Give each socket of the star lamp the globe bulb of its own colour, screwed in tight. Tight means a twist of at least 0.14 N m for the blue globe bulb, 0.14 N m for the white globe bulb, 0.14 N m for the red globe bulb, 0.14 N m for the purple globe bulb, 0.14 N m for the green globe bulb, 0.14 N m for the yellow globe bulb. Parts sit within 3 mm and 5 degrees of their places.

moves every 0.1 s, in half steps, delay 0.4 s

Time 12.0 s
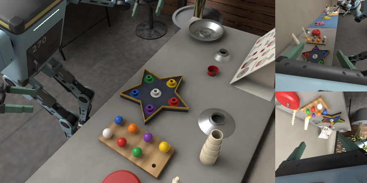C550 R407635361587546520462533586110e307666356 L499631466470535411414531541110e468656556

hold
B505501504
B516505513
B531509524
B543513534
B551516540
B552516541
B548515538
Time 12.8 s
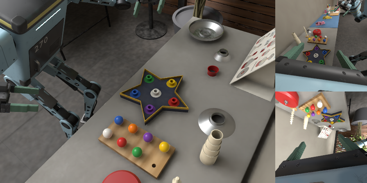C550 R413635361586545522460534585110e312666354 L503630469473535410414532539110e469656557

B539512531
B526508521
B511503509
hold
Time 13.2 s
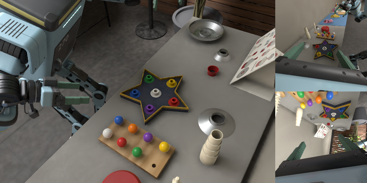C550 R452635367583546533450533580110e348666348 L528631485483535408409531528110e481656568

hold
hold
hold
hold
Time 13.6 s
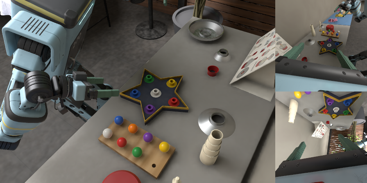C550 R468635371581546537446533577110e370666346 L537631493488535407408531523110e488656575

hold
hold
R500500500500500500460
R500500500500500500460
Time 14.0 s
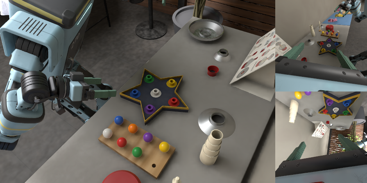C550 R466635371581546537446533577110e369666346 L536631493488535407408531524110e488656574

R500500500500500500460
R500500500500500500468
hold
hold
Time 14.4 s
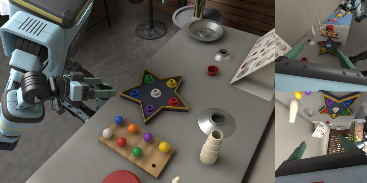C550 R466635371581546537446533577099e369666346 L536631493488535407408531524110e488656574

hold
hold
hold
R503500500499500499500
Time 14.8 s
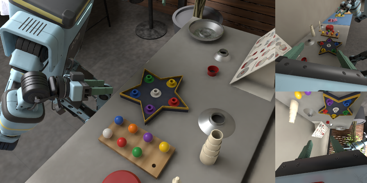C550 R466635371581546537446533577060e369666347 L536631493488535407408531524110e488656574

R504498499497500497500
R509496497494498494500
R514494497489498491500
R518492496487498490500
R521492496485496487500
R526490495482496484500
R530488493479496481500
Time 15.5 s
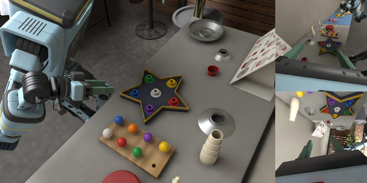C550 R468635371582544536447538576060e369666346 L536631493488535407408531524110e488656574

R531484492475496480500
R533482493472496477500
R535482496468496476500
R537480495464496474500
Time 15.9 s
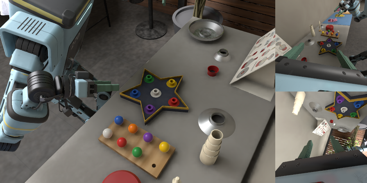C550 R473632370586540533450553568060e371666345 L536631493488535407408531524110e488656574

R538476496459494473500
R540474498457494470500e523496492
R540470498452496468500e526498492
R538470502450496468500e521494490
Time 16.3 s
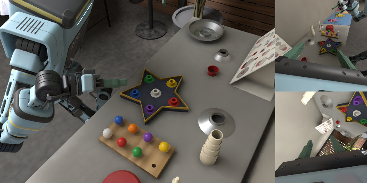C550 R481629369591531527459575552060e374665343 L536631493488535407408531524110e488656574

R537468506445496467500e520490489
R535466510443496464500e520490489
R534464515438496462500e523490489
R529464519434498461500e521490490
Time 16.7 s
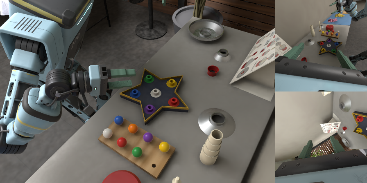C550 R490622368596517523478595520060e379663341 L536631493488535407408531524110e488656574

R527464524430498459500e520486489
R522466531426498458500e520484489
R518468538424500457500
R512470544421500454500
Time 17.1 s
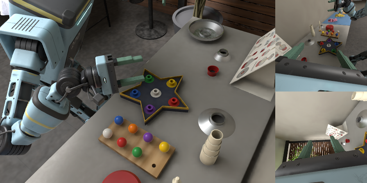C550 R497615371598500522506596474060e384660338 L536631493488535407408531524110e488656574

R506474550420500452500
R501482558419500451500
R495490564416500448500
R488500568416498445500
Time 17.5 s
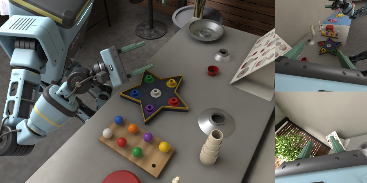C550 R502607379594481528534560428060e389657336 L536631493488535407408531524110e488656574

R481510569417496444500
R475520572417496441500
R469532572417494438500e510476490
R464544569419490437500e506472489
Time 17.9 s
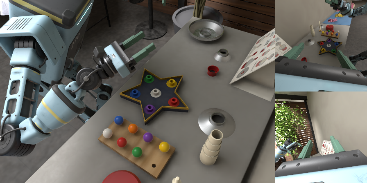C550 R502604392584468544544490411060e393652333 L536631493488535407408531524110e488656574

R457556564420488435500e504470490
R451568559422484434500e503470492
R448572550427480431500e504474493
R449568542432478427500e506480494
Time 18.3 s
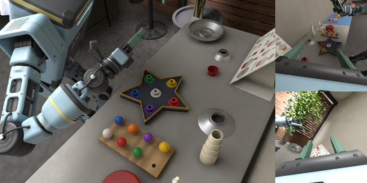C550 R495609408566468568525424441060e395647331 L536631493488535407408531524110e488656574

R450562535436476423500e506486494
R453558526440474421500e511490497
R457558519443472421500e511492497
R460560514446470421500e513492499
